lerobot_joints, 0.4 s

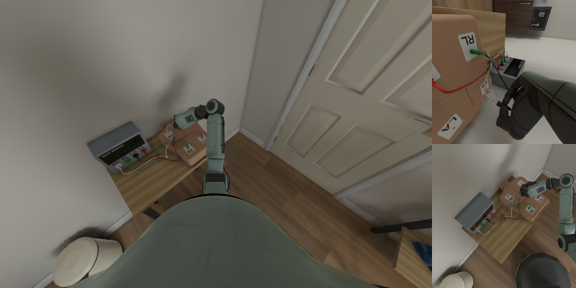R joints 1 31 92 60 -96 -131, 713 184 192, 71 47 -51, -60 79 -11, 0, tips 23 44 128, 25 68 130, 8 55 75, -14 52 67. Torso joints 581. Base. Camera 103 -2 773, 60 -2 -80, -3 -100 0
{"j1.pos": 1.5, "j2.pos": 31.1, "j3.pos": 91.6, "j4.pos": 59.7, "j5.pos": -95.9, "j6.pos": -131.2, "grip.pos": 0, "thumb_x.pos": 22.8, "thumb_y.pos": 44.2, "thumb_z.pos": 128.3, "index_x.pos": 24.6, "index_y.pos": 67.6, "index_z.pos": 130.2, "middle_x.pos": 8.2, "middle_y.pos": 54.6, "middle_z.pos": 75.0, "ring_x.pos": -13.6, "ring_y.pos": 52.2, "ring_z.pos": 66.6, "t1.pos": 581.3, "forward.pos": 0.0, "left.pos": 0.0, "turn_left.pos": 0.0}

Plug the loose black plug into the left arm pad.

{"j1.pos": 2.3, "j2.pos": 38.5, "j3.pos": 69.4, "j4.pos": 63.2, "j5.pos": -84.1, "j6.pos": -142.4, "grip.pos": 0, "thumb_x.pos": 26.1, "thumb_y.pos": 63.8, "thumb_z.pos": 117.3, "index_x.pos": 29.0, "index_y.pos": 48.5, "index_z.pos": 117.2, "middle_x.pos": 8.3, "middle_y.pos": 54.6, "middle_z.pos": 75.1, "ring_x.pos": -13.6, "ring_y.pos": 52.2, "ring_z.pos": 67.6, "t1.pos": 581.3, "forward.pos": 0.1, "left.pos": 0.0, "turn_left.pos": 0.0}
